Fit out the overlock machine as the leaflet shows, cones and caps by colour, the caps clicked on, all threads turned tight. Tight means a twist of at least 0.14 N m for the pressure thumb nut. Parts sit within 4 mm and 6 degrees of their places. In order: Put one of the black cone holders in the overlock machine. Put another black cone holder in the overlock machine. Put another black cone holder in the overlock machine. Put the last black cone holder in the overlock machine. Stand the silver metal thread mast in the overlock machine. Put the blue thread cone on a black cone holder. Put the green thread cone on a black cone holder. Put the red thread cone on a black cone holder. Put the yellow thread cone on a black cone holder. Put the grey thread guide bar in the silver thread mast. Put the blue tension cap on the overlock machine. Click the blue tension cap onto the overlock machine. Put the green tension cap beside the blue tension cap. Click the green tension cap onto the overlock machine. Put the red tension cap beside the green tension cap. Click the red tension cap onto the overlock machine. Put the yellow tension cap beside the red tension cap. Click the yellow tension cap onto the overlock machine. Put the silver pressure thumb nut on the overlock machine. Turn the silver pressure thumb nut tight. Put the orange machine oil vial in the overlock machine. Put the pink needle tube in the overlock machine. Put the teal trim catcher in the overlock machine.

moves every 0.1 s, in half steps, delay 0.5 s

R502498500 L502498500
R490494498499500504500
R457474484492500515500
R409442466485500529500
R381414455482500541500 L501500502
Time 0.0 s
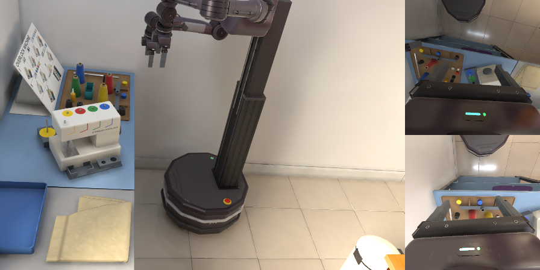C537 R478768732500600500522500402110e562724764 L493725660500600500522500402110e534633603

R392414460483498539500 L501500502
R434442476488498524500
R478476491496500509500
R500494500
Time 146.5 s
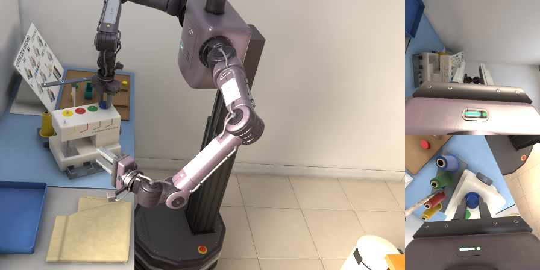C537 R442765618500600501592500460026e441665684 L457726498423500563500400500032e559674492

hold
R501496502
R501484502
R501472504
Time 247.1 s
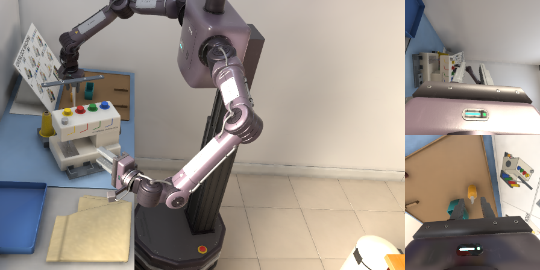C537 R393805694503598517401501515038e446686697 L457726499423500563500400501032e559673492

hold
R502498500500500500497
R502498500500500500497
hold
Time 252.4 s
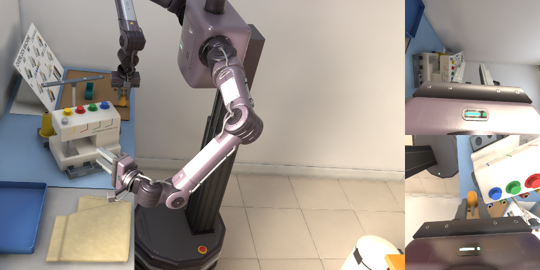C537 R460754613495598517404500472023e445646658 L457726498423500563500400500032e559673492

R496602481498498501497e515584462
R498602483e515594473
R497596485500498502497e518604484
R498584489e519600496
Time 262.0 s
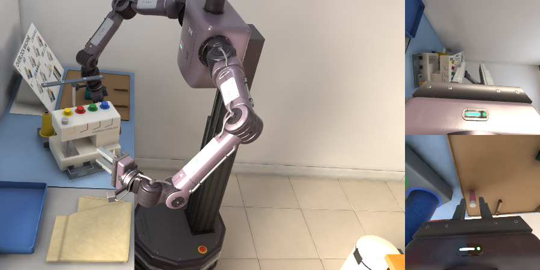C537 R435812672534594504488500599030e448688701 L457726498423500563500400501032e559673492

hold
R501500502500500500497
hold
R501498502500500502497
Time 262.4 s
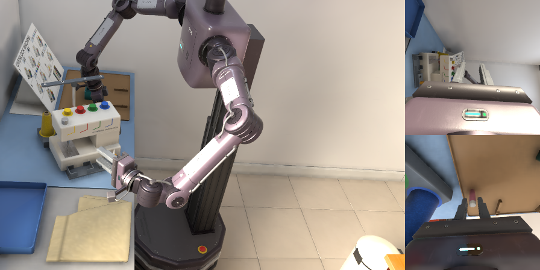C537 R436812672534594504488500599024e448688701 L457726498423500563500400501032e559673492

hold
R502500500500500500497
hold
R501500502500500500497
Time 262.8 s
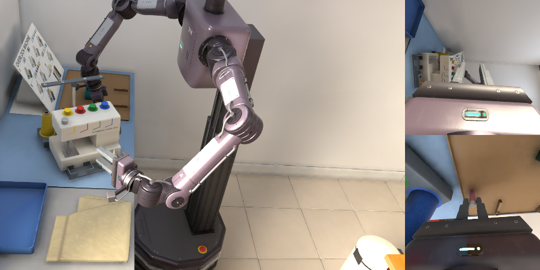C537 R435812672534594504489500599018e448688701 L457726498423500563500400500032e559673492

R501498502500500500497
R501498502500500500497
R501500502500500500497
R501500502500500500497
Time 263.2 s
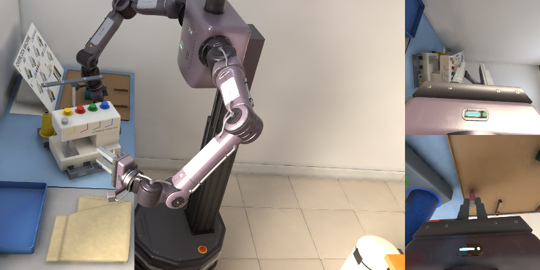C537 R436812672534594504488500599015e448688701 L457726499423500563500400501032e559673492

R501500502500500500497
R501496502500500500497
R501478502500500500497
R501454502498500500497
R502426500498500500497
R504406501500498500497
R502394500500498500497e505440532
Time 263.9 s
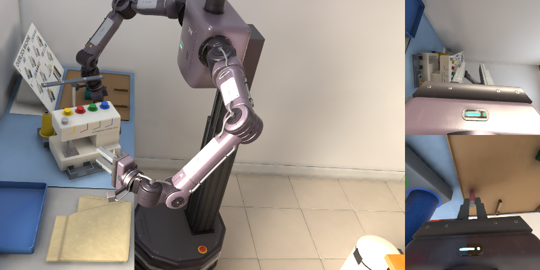C537 R436811672534594504488500599015e448688701 L457726498423500563500400500032e559673492

R502392499500498500497e508438529
R502394499500496500497e510450527
R502394499500494498497e511456521
R504394493500490498497e506452508
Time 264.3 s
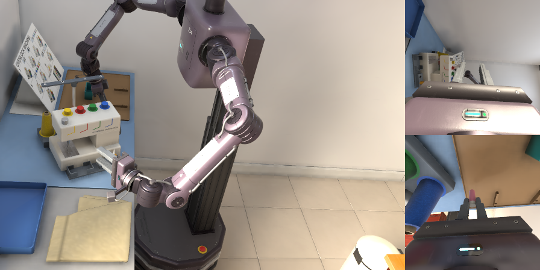C537 R436799672534594504488501599015e449682706 L456726499423500564500400500032e559673492

R506398485500486500497e500440492
R506404473500476500497e493434478
R509408463500468498497e486422454
R510414459502464499497e487422443
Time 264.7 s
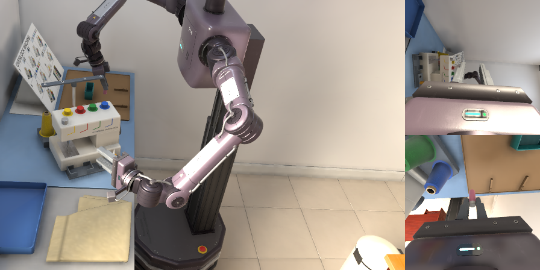C537 R436776671533594504486500599015e452670715 L457725498423500564500400500032e559673492

R508422459500464500497e493422441
R507438461500464500497e496434439
R507454463500464498497e495444435
R507472461500464498497e492462437
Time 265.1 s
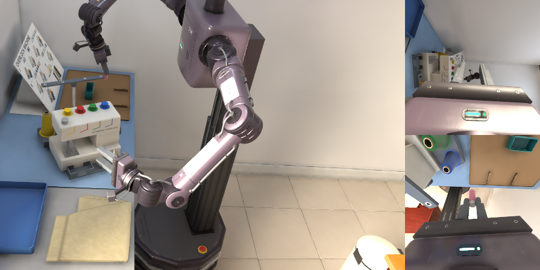C537 R437754666532594509471501596015e453657715 L457726499423500563500400501032e559673492

R505484460500464500497e491478442
R506494466500470500500e493488453
R504498474498476500500
R504500484498482500500
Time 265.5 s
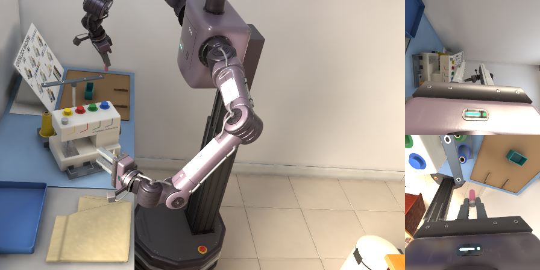C537 R438737656528594520443500582015e451637700 L457726498423500564500400500032e559673492

R504502491500490500500
R503502497500496500500
R502500500
hold
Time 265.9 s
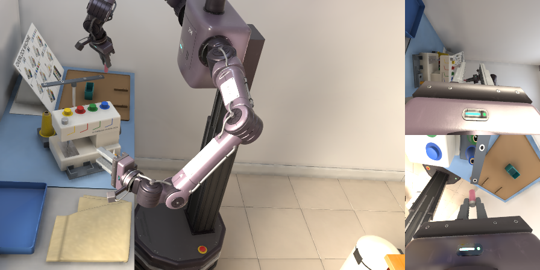C537 R439735648523594526425500566015e450633690 L456726498423500563500400500032e559673492

hold
hold
hold
hold
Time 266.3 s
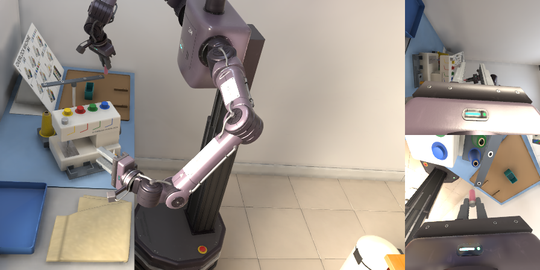C537 R439735646522594527422500563015e450633688 L456726498423500563500400500032e559673492

R501500504
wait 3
B500501505
B501504518
B502507536
B502510551
B502512559
B502513559
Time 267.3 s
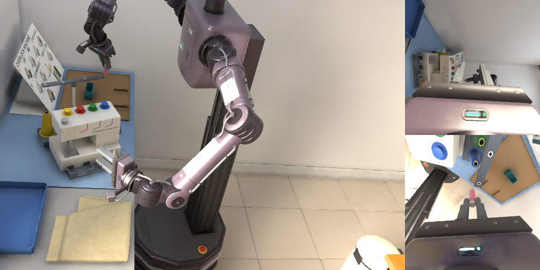C537 R439735646522594527422500563015e450633688 L457726498423500563500400500032e559673492

B502511552
B501508538
B500503520
R497500512
